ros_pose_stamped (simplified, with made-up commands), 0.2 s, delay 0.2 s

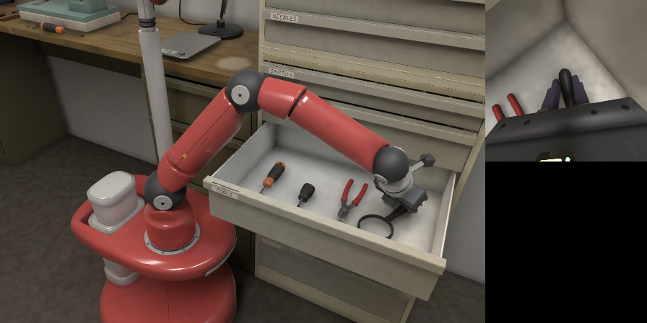R 653 233 639, 24 52 -82, 91 -42 0, 24. Camera 645 -598 1301, -40 71 -59, 87 49 -1
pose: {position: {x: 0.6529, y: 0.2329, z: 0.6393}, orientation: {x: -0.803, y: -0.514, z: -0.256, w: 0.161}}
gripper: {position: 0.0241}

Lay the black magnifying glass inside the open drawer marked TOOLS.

pose: {position: {x: 0.6526, y: 0.2335, z: 0.6317}, orientation: {x: -0.804, y: -0.514, z: -0.254, w: 0.161}}
gripper: {position: 0.0003}
